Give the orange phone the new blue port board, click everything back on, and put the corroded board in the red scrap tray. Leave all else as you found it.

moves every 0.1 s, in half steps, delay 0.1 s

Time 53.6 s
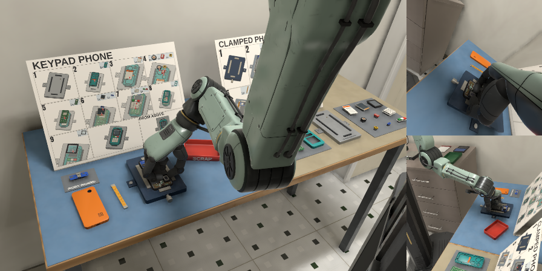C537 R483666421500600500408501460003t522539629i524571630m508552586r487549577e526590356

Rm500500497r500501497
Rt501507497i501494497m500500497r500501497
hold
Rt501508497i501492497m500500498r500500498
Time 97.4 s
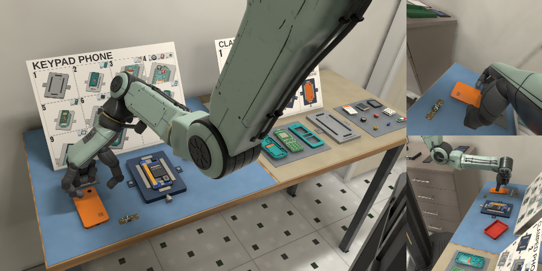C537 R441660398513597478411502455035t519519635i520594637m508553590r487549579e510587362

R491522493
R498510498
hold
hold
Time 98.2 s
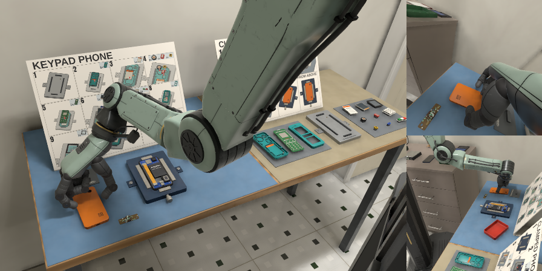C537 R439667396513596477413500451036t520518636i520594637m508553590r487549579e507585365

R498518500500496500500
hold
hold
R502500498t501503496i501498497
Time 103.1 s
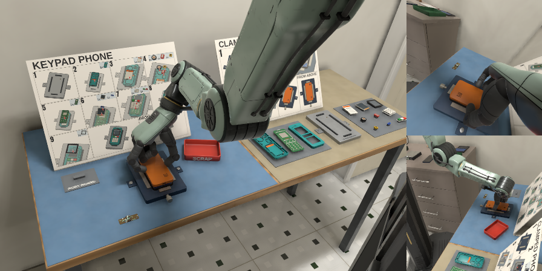C537 R477662426512597477410501456031t522522632i522591633m508554576r486552568e518582378

R500510500502500498500
R500510500
R500508500
R500506500
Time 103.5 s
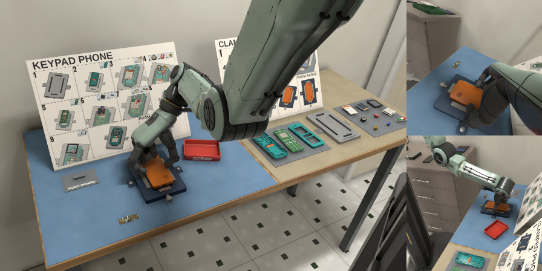C537 R477664426513597478410502456031t522522632i522591633m508554576r486552568e517582379

R500506500
R500510500
R500512500
R500516500i501491498
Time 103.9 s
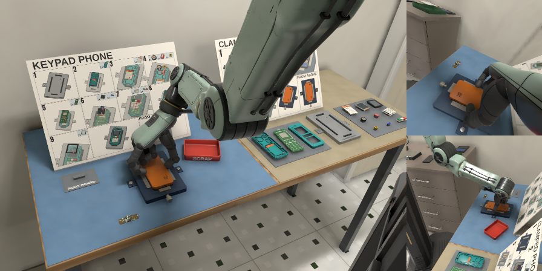C537 R476664426513597478410502456032t522521632i522591632m508554576r486552568e517582379

R502518500
R502520500500500500500
R502522500
R502524500
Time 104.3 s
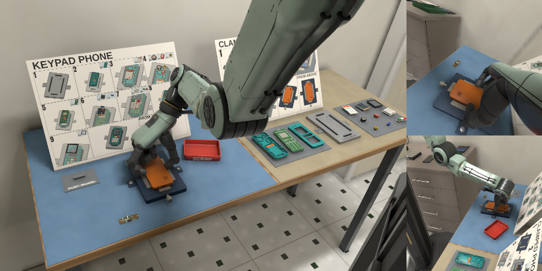C537 R476665426512597478411501455032t524521631i523591631m508554576r486552568e517582380

R502526500
hold
hold
R502516498
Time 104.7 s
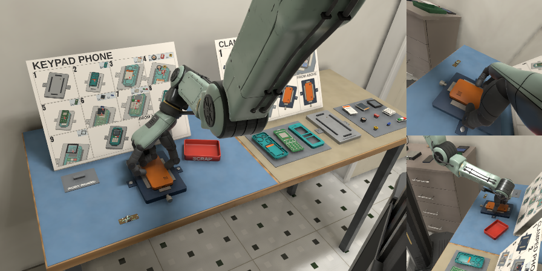C537 R476665426512597478411501455032t524521631i523591630m508554576r486552568e517581380

R502508498
R502502500
R502496500t499508499i500492499
R502496500t500502499i500497499
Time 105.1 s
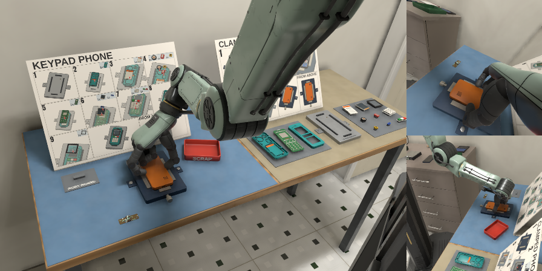C537 R477665426512597478410501456032t523522632i522591632m508554576r486552568e518582379

Rt501499500i501500500
R500498500t501498501i501501501
Rt500498502i500501502
Rt499497504i499503504m500499502r500499502
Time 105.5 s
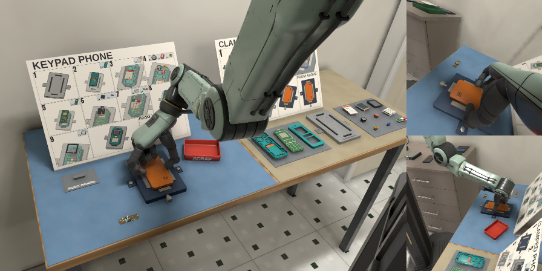C537 R477664426513597478410502456034t523520633i523592633m508554576r486552568e518582379

Rt498498504i498502505m500499507r500498506
Rt497499502
Rt498500501i499500501m500500507r501499506
R500496500t499496506i499503506m500500505r501499504
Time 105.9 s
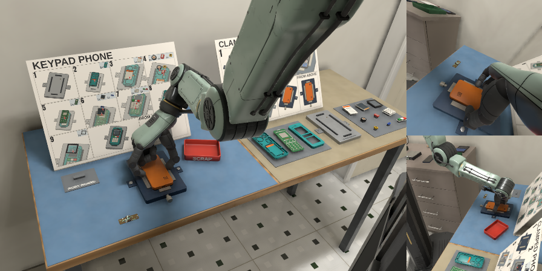C537 R477664426513597478410502456036t520518636i521595638m508552583r486550574e518582379

R500492500m500500505r500499504
R500490500t499497504m500500504r500499504
R500490500i499501501
R500494500
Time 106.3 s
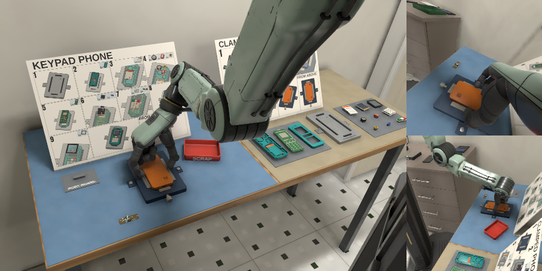C537 R477662426513597478410502456041t520514642i520598644m508552589r487549579e518583378

Rm500500501
hold
hold
R493486485502502502500t501504494i501497495
R488476466507502503500t502507488i502493489
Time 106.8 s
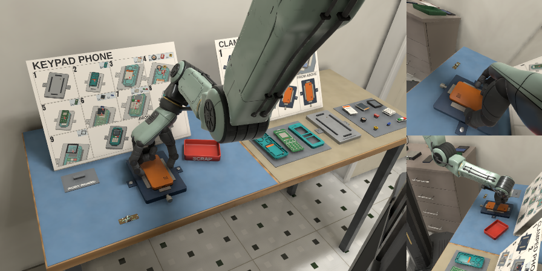C537 R476662425512597478410502456041t519515642i519597643m508552590r487549579e518584376

R480482441511502504500t503510488i503491488
R472494420514502508500t502510492i502491492
R468500408514502510500t501510497i502491497
R467502404516502509500t500507499i501490499
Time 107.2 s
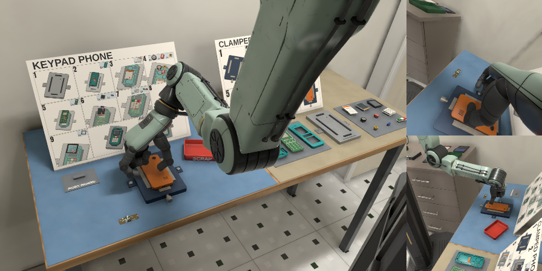C537 R471659412508599487409502458023t522527629i522586630m508552590r487549579e523590355

R465504403518504509500t500505500i501490500
R465506405516504509500t500504500
R476516429512502508500t500506500i500496500
R490532465t500507500i500496500
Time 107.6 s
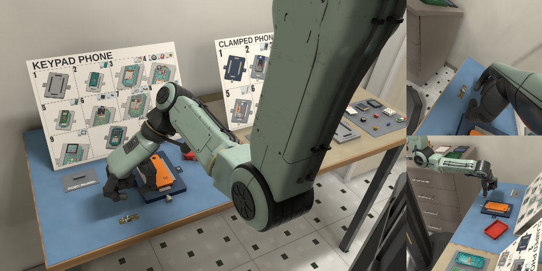C537 R463660391502600500408502460010t522535629i524575630m508552590r487549579e531592334

R496532490t500497500i500498500
R498518500t500496500i500500501
Rt500499500i500499500
Rt500503500
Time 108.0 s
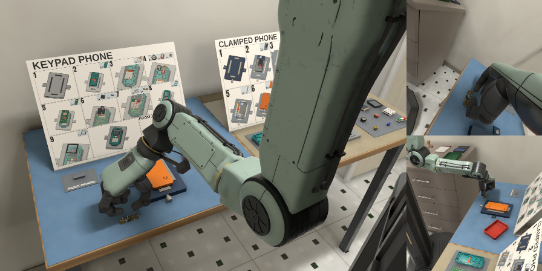C537 R463665390501600500408501460010t522534629i524574631m508552590r487549579e532592334

Rt500505500
Rt500501500
R500502500t501503498i501496498m500500499r500500499
Rt500501500i500499500m499500500r500500501
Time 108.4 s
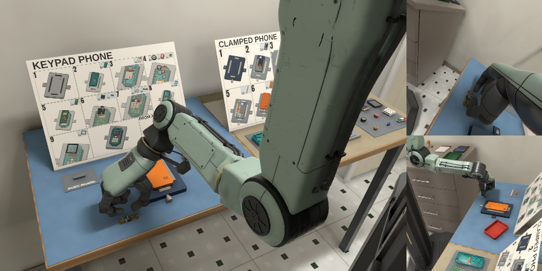C537 R463665390501600500408501460005t522538629i524572631m508552590r487549579e532592334

Rt500499500m500500501
Rt500499501i500502501m500500501
Rt500501500i500502500
Rt500503500i500501500
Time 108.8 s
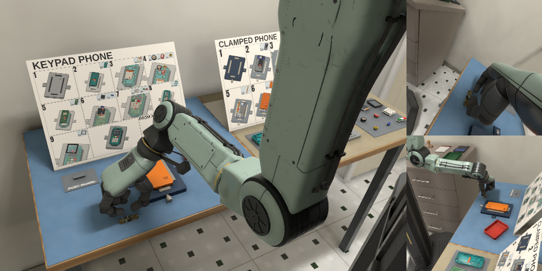C537 R463665389501600500408501460005t522538629i524572631m508552590r487549580e532592334

Rt500502500
hold
hold
R500514500500502502500
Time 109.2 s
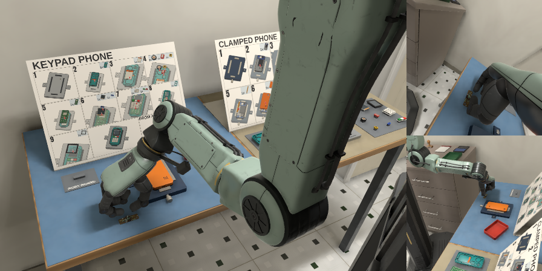C537 R463665390500600500408500460003t522540628i524573630m508552590r487549580e532592334

R500530502500504502500
R500528500
R498516500
hold
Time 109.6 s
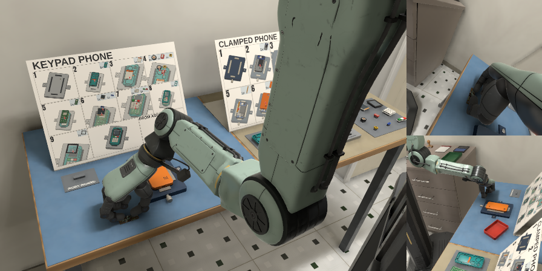C537 R463670390500600500408500462003t522540629i524573630m508552590r487549580e531592335

R500502500
Rt500501500i500498500
Rt500504500i500495500
hold
Rt500504500i501495500
